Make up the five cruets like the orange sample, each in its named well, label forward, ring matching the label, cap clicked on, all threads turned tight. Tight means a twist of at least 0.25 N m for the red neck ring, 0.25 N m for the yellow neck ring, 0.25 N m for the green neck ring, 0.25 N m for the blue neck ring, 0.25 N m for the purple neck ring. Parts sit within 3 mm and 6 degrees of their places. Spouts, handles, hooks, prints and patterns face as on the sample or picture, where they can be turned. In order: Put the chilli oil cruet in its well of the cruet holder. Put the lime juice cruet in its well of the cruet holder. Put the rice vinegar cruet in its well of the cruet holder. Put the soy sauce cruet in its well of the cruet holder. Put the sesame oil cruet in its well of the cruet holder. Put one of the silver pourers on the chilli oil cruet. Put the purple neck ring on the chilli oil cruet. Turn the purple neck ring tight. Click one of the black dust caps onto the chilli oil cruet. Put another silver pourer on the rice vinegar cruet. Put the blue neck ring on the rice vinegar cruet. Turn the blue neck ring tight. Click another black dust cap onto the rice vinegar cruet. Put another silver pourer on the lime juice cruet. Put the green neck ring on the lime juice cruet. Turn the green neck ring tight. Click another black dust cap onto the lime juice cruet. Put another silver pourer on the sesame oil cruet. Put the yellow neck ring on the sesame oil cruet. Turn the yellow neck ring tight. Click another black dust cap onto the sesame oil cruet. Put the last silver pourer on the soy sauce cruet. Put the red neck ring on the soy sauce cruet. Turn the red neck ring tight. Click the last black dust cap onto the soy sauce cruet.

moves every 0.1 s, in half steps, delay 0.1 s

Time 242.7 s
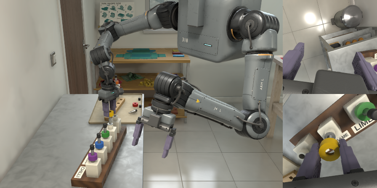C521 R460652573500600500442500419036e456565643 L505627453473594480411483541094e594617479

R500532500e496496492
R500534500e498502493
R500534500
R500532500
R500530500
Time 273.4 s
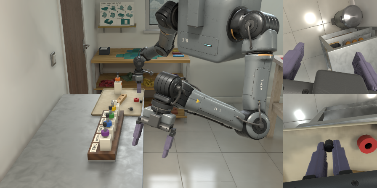C521 R492686739500600501506501400016e531592680 L505627452473594480411483541094e594617479

R485478433498478499500e556444534
R487482414496474499500e553436533
R483480399496468501500e544438528
R481476392496464501500e533446523
R480474395498464499500e518446522
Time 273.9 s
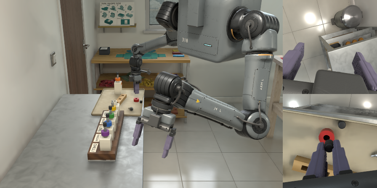C521 R488679716500600501531501405016e547579687 L505627452473594480411483541094e594617479

R479474399500464500500e497438529
R476476401499462502500e478430531
R478476403497462501500e459428531
R479476406498462499500e446432527
R481476406498462499500e447454517
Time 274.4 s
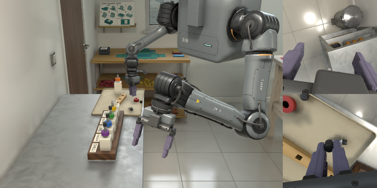C521 R483672688500600501562500422016e545562694 L505627453473594480411483541094e594617479

R481478406498462499500e458482508
R480478408500464500500
R480478410500464500500
R482478411500462500500
R482478411500462500500e436500497
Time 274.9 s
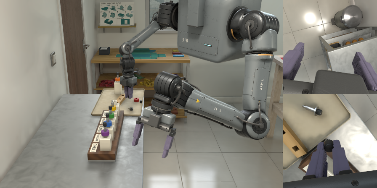C521 R478666662500600500586500449016e531555696 L505627453473594480411483541094e594617479

R482476409498464499500
R480476410498464499500e399476488
R480476410500464500500e370454474
R482478409500464500500e362452457
R483478405500464500500e368462445
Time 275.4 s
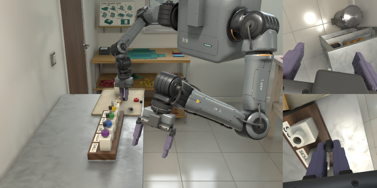C521 R473659637499600501598501483016e505550693 L505627453473594480411483541094e594617479

R483478405498462499500e384478435
R480476402498462499500
R481476400500464500500
R479474397500464500500
R479474397500464500500
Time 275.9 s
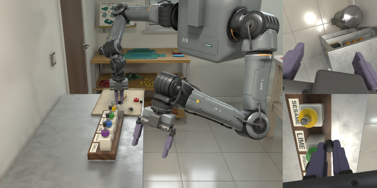C521 R468653609500600500598500518016e473544674 L505627453473594480411483541094e594617479

R479474399500466500500
R479476397500466500500
R479482397500468500500
R480490402500472500500
R486506429500478500500
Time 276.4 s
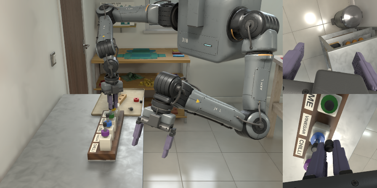C521 R462647580500600500587500549016e454542647 L505627452473594480411483541094e594617479

R492520458500486500500
R495518482
hold
hold
R500500500
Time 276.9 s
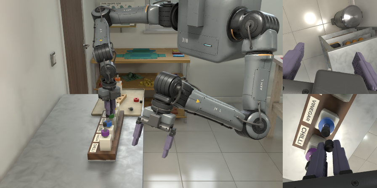C521 R461650572500600500583500556016e449544634 L505627453473594480411483541094e594617479

R500500500
R500490508500502500500
R498478518500506500500
R498478541500516500500
R496488566500526500500
R497496579500530500500
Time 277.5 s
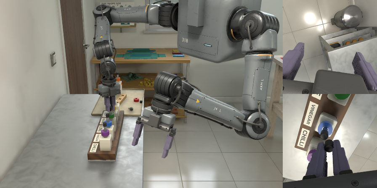C521 R460646576500600500586500551016e451542640 L505627452473594480411483541094e594617479

R496500580500532500500
R495502578500534500500
R495502578500534500500
R495502578500534500500
R494504580501534498500
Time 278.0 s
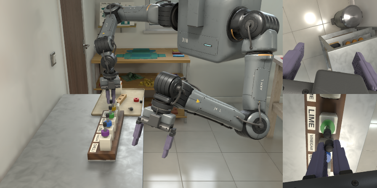C521 R459646598499600500598501522016e463543664 L505627453473594480411483541094e594617479

R496506580501532498500
R496508580502530501500
R494514565501522503500
R495518542500514500500
R498512520
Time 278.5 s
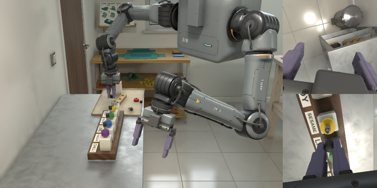C521 R457648620500600500600500493016e479543680 L505627453473594480411483541094e594617479

R500504506500502500500
hold
hold
R501506498
R503514497
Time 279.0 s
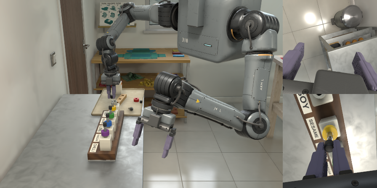C521 R457650622500600500600500490016e481543681 L505627453473594480411483541094e594617479

R503520499
R500520500
R500518500
R500516500
R500518500
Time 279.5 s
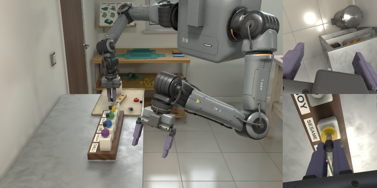C521 R458654622500600500600500490016e479544679 L505627453473594480411483541094e594617479

R502520501
R504526499
R504530499
hold
hold
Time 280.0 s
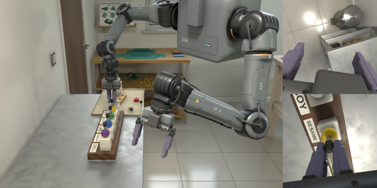C521 R457656622500600501600500490016e477544678 L504627453473594480411483541094e594617479

R504510501
R502500501
R500490500
R500482500
R498484499
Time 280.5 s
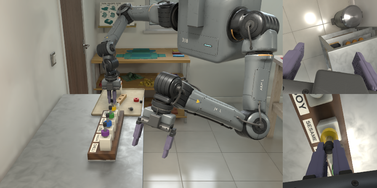C521 R458656622500600500600500490015e478544679 L505627452473594480411483541094e594617479

hold
hold
hold
R500512500
R500524500500500500515
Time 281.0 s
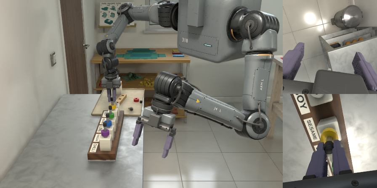C521 R457655622500600500600500490015e479544679 L505627453473594480411483541094e594617479

R500518500
hold
hold
hold
hold
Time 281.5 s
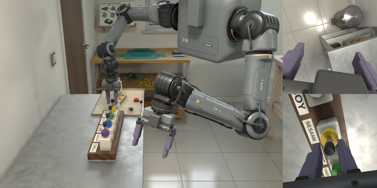C521 R457658622500600500600500490030e477544678 L505627452473594480411483541094e594617479

hold
hold
R500500500500500500522
hold
hold
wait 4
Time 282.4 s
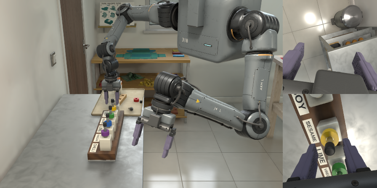C521 R457658622500600500600500490052e477544678 L505627453473594480411483541094e594617479

hold
R501504503
R501512509
R501522511
R502530507
R502532501
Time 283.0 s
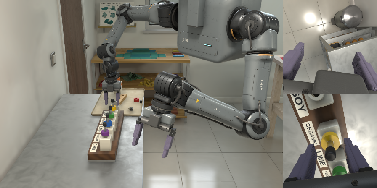C521 R458661623500600500600500490052e477545678 L505627453473594480411483541094e594617479

R499528497
R500520500
hold
hold
R500500500500500500460
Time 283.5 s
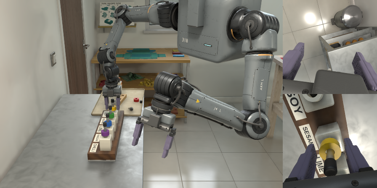C521 R458667624500600500600500490052e474546675 L505627453473594480411483541094e594617479

R500500500500500500460
R500500500500500500460
hold
R500500500500500500460
R500500500500500500490
R500500500500500500490
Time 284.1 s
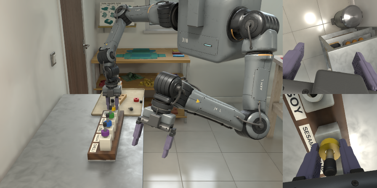C521 R458667624500600500600500490036e474546675 L505627453473594480411483541094e594617479

R500500500500500500490
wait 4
R500500500500516500500
R500500500500532500500
R500500500500536500500
R500500500500536500500
R500500500500522500500
